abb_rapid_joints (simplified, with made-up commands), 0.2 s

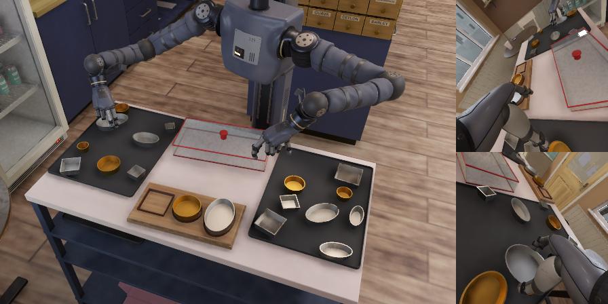R joints 39 46 -22 84 80 -82 -46, 568 -322 34, 0 0 -100, 51 86 0, 74, tips 15 2 125, 24 91 126, 6 91 125, -10 41 65, -22 39 58. L joints 65 88 -59 115 103 -60 -20, 450 344 150, 0 0 -100, -71 71 0, 96, tips 16 9 124, 24 -103 125, 6 -103 125, -10 -40 66, -21 -39 59. Torso joints 638. Base. Camera 1315 801 1039, -59 -44 -68, -61 80 2
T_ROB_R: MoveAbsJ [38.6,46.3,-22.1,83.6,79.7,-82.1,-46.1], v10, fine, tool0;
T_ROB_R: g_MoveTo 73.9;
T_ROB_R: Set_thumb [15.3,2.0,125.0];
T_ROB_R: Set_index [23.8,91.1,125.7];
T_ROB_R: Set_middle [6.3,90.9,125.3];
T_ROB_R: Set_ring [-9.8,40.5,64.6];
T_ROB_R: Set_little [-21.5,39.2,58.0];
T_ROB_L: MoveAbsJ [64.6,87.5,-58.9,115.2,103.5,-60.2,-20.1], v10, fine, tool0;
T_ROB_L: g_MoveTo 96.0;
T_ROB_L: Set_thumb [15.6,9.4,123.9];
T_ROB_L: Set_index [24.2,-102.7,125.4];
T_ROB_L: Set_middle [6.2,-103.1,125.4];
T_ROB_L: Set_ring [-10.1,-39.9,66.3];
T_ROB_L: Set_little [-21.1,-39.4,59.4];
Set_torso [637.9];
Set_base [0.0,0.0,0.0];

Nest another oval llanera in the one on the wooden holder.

T_ROB_R: MoveAbsJ [40.6,46.9,-21.8,84.6,80.3,-84.2,-44.4], v150, fine, tool0;
T_ROB_R: g_MoveTo 58.0;
T_ROB_R: Set_thumb [16.3,22.5,124.5];
T_ROB_R: Set_index [23.0,82.3,125.5];
T_ROB_R: Set_middle [6.4,81.1,124.2];
T_ROB_R: Set_ring [-9.8,40.5,61.7];
T_ROB_R: Set_little [-20.4,39.6,55.4];
T_ROB_L: MoveAbsJ [64.6,87.6,-58.9,115.3,103.5,-60.1,-20.1], v10, fine, tool0;
T_ROB_L: Set_thumb [15.6,9.5,124.2];
T_ROB_L: Set_index [24.1,-102.6,125.4];
T_ROB_L: Set_middle [6.2,-103.3,125.4];
T_ROB_L: Set_ring [-10.2,-39.8,66.2];
T_ROB_L: Set_little [-21.0,-39.5,59.0];
